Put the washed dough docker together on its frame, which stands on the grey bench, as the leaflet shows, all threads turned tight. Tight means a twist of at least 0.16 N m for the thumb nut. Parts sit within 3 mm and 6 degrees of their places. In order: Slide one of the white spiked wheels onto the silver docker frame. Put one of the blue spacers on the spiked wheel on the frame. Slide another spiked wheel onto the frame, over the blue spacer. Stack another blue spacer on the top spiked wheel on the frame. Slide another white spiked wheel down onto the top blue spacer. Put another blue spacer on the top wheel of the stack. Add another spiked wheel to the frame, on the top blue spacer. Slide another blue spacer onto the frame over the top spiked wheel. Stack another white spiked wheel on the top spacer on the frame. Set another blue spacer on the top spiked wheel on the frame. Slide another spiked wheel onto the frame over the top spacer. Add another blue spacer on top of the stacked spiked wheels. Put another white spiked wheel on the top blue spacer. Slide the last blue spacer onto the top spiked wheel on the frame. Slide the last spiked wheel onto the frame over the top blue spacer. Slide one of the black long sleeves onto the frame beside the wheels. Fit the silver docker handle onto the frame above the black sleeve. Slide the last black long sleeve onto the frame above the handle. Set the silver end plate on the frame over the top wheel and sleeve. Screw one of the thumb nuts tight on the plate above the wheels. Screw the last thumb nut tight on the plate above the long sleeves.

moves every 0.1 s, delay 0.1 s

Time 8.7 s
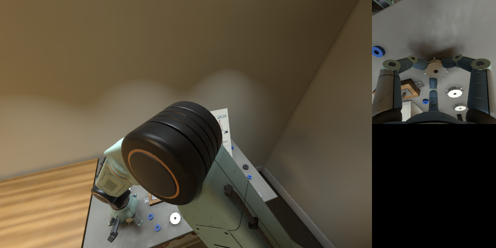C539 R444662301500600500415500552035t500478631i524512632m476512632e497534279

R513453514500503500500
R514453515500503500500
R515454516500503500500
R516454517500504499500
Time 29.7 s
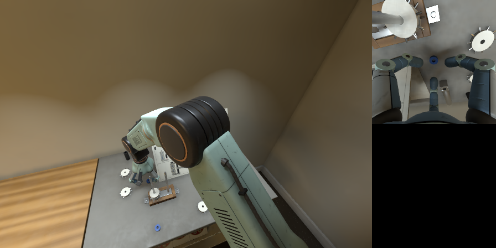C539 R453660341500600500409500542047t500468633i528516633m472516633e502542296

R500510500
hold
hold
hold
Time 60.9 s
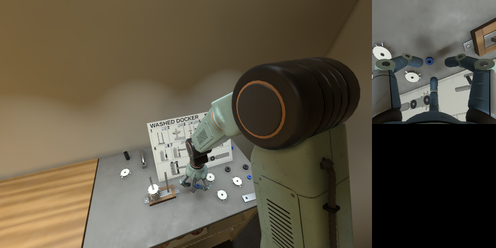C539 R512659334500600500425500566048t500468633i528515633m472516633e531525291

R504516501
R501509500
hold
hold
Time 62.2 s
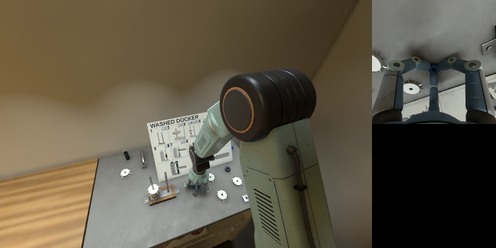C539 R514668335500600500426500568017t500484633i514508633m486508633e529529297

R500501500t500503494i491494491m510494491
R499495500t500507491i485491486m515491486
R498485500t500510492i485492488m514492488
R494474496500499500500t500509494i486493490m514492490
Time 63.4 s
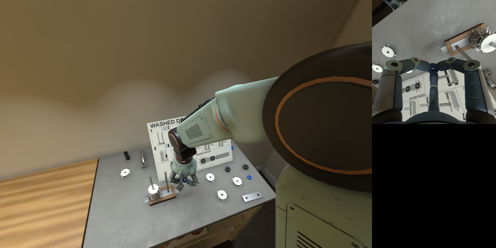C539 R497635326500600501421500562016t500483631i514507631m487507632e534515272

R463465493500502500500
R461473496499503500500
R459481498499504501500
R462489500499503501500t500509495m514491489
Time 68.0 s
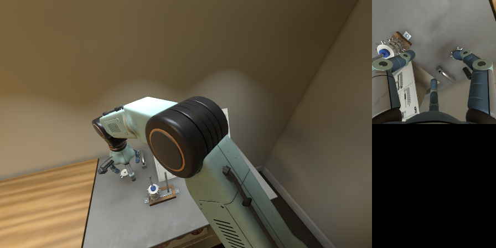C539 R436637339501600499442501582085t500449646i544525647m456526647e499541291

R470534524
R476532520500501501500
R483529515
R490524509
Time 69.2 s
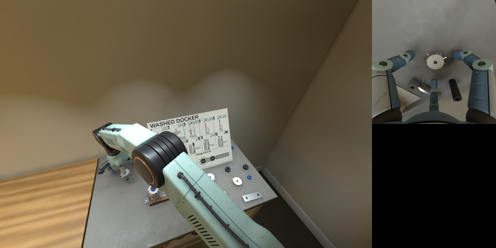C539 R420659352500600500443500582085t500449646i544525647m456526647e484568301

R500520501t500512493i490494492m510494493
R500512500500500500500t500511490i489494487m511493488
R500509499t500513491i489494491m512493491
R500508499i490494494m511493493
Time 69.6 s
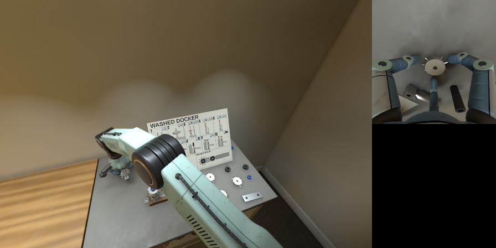C539 R420666353500600501443500582060t500462639i532518639m466519639e483572302

Ri490495498m510495497
R500503501i489494499m510495499
Rt500502500i500501500m501501500
Rt500505500i500502499m500502499
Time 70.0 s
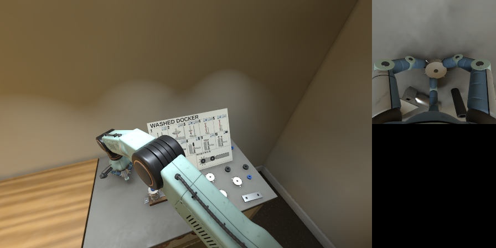C539 R420668352500600500443500582039t500473633i524512634m475512634e483573302

Rt500508500
Rt500510500
Rt500500498i494498498m506498498
R500500500t500501497i489494495m511494495
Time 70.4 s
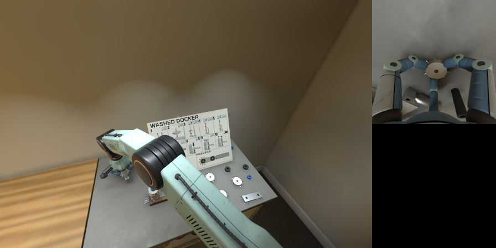C539 R420668352500600500443500582036t500479633i525514633m475514633e483573302

R500494500t500503496i486491493m514491493
R501485498i487494494m513493494
R508473494t500505497m512495494
R516465489
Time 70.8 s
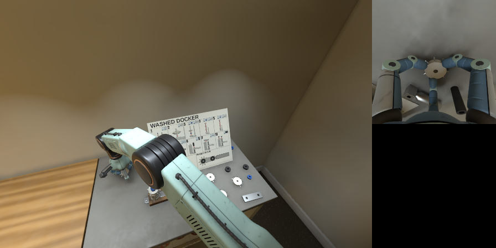C539 R421665352500600500443500582034t500477632i524511632m476512632e484571301

R523461484
R528461480
R531462478
R532462478
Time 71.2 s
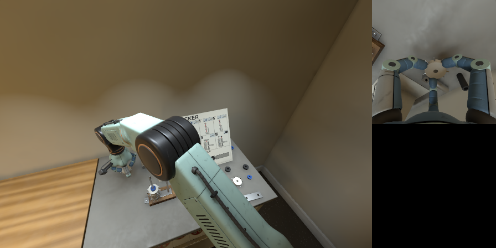C539 R430649346499600501443499582034t500477632i524511632m476512632e492551296

R533462477
R533463477
R533463477
R533464478
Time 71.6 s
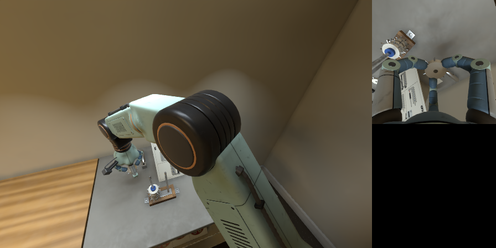C539 R444633336499600501443499582034t500477632i524511632m476512632e505533287

R532466479499499499500
R530468480
R526471482
R522476485500499499500
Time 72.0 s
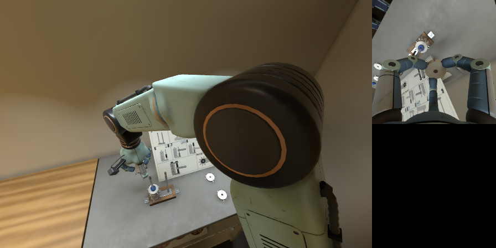C539 R457619327499600500442499582034t500477632i524511632m476512632e520521277

R517482489
R511488492
R506494496
R502498499499500500500
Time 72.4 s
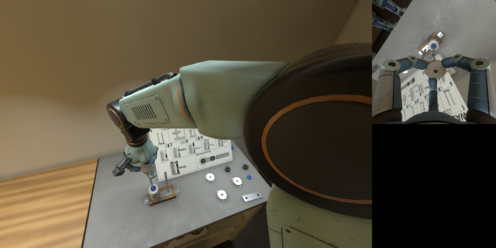C539 R465610321500600501442499581034t500477632i524511632m476512632e528516270

hold
hold
hold
hold
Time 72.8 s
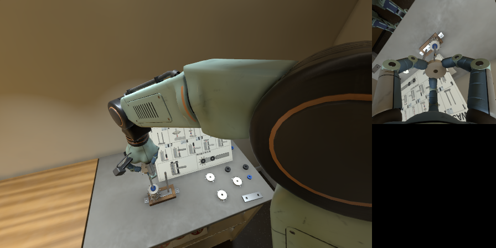C539 R466610321500600500442500581034t500477632i524511632m476512632e528516270

hold
R500509501
R500519501
R500523501
R500521500
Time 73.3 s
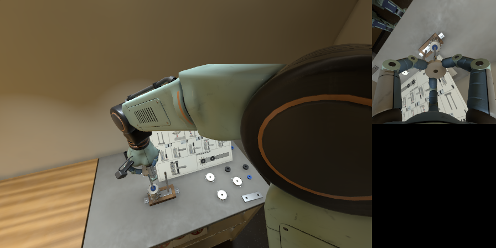C539 R466615321500600500442500581034t500477632i524511632m476512632e527517271

R500518499
R500515500
R500513500
R501513500
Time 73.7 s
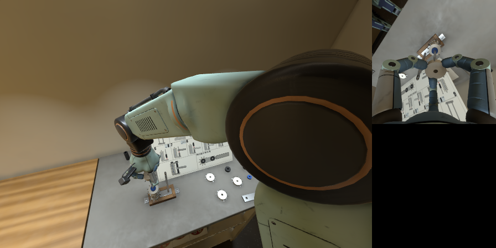C539 R466623321500600500442500581034t500477632i524511632m476512632e525518273

R500512500
R500511500
R500507500
hold
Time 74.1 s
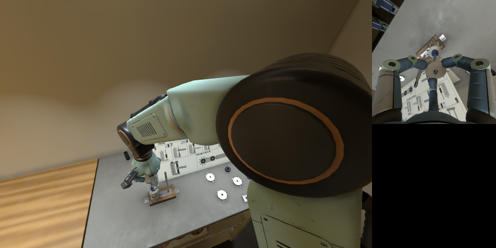C539 R466628321500600500442500581034t500477632i524511632m476512632e523519275

hold
hold
R500520500t500502499i493497497m507498498
R500539500t500500501i499500500m501500500
R500539500t500498500i502501500m498501500
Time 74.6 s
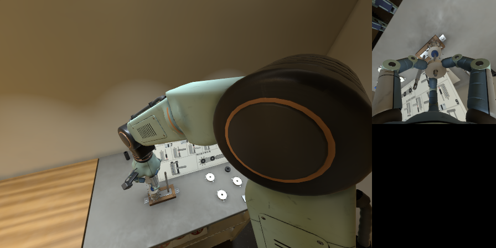C539 R466631321500600500442500581035t500477632i524511632m476512632e521520276

R500527500t500496500i504502500m497502500
R500505500t500492501i504504501m496503501
R500484500t500493500i503504500m496504501
R500467500i501503500m499502500
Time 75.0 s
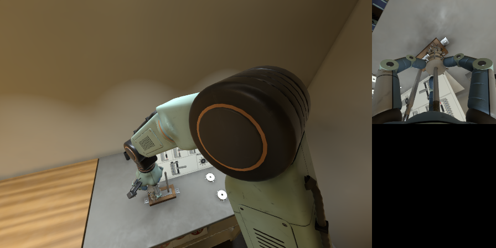C539 R466642321500600500442500581042t500473632i527513633m473514633e517523280

R500456500
R503451500m501500499
R510453502500501500500i499500500
R528471506500504500500
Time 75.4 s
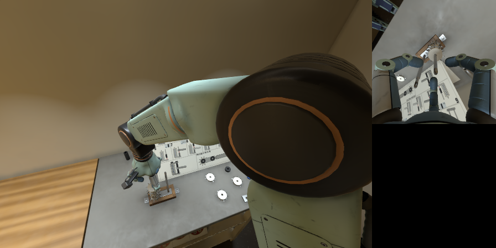C539 R466625321500600500441500581048t500468632i528516633m472516633e524518274

R544490510500506500500
R551504512500507499500
R552510512500507499500
R552515512500507499500
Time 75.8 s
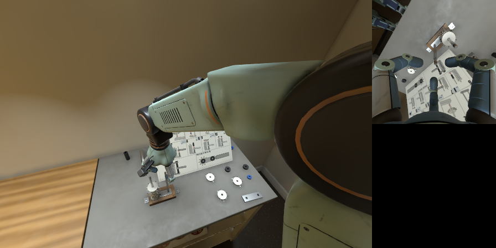C539 R485619326500600500449500586048t500468632i528516633m472516632e536514268

R551518511500506500500
R549520511500506500500
R550521511500507499500
R549521512500507499500
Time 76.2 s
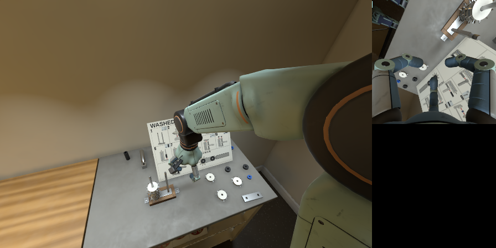C539 R504625330499600500456500590047t500468632i527516633m472516632e539513267

R549521512500507499500
R550522511500506499500
R549521511501506499500
R548521511501507499500
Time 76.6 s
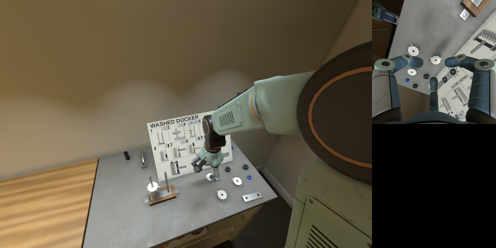C539 R526635335499600499466500594047t500468632i527516633m472516632e542514272

R549521512500507499500
R549522512500506499500
R549523512501506499500
R548522511501506499500
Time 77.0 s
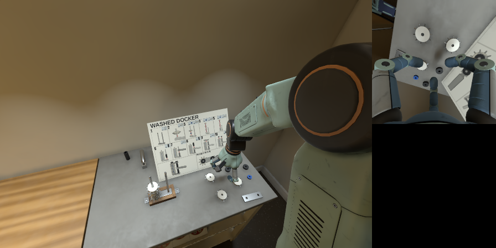C539 R550645340499600500476500597047t500468632i527516633m472516632e547519283

R549522511500507499500
R546523511500506499500
R542523511500505499500
R535523509500505499500
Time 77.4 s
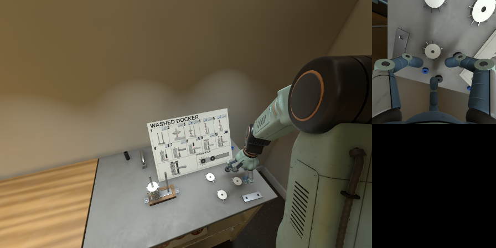C539 R568653344499600500484500599047t500468632i527516633m472516632e553523292

R527522506501504499500
R516519504501502499500
R508516502
R503509501
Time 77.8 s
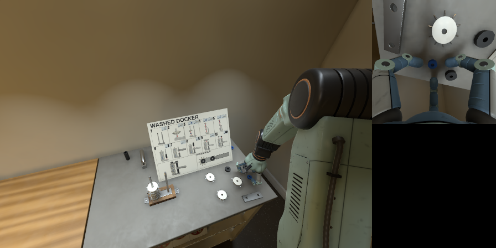C539 R580663347500600500490500599047t500468632i527516633m472516632e560530300

hold
R500500500
hold
hold
R500506501t500511500i490494500m511494500
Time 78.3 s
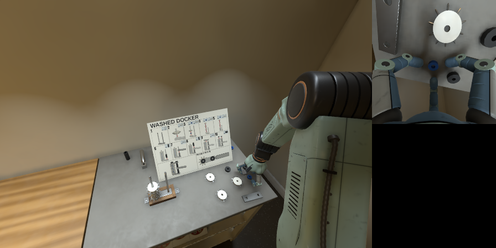C539 R581665347500600500490500599047t500468632i527516633m472516632e561531302

R501511501
R501509501i489494499m511494500
Rt500511500i489494499m511494500
Ri491495500m509495500
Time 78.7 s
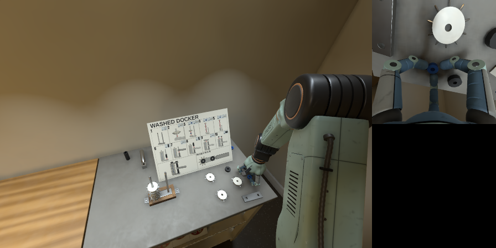C539 R581668347500600500490500599021t500481632i516509632m484509632e562533304

Rt500508500i496498500m504498500
Rt500498498i497498497m503498497
R500501500t500502495i491494492m509495492
R499495500t500506493i486491488m515491488
